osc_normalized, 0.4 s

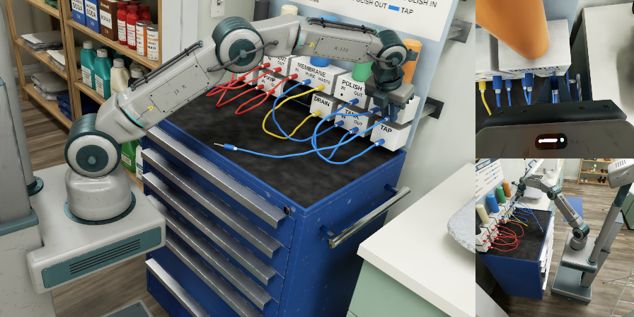R 766 -252 130, 48 6 -87, 13 -99 0, 14. Base. Camera -206 -839 588, 54 67 -51, 81 -58 8

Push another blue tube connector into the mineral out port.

[0.042, 0.008, -0.003, 0.000, 0.000, 0.000, 1.00, -0.001, 0.000, -0.001]
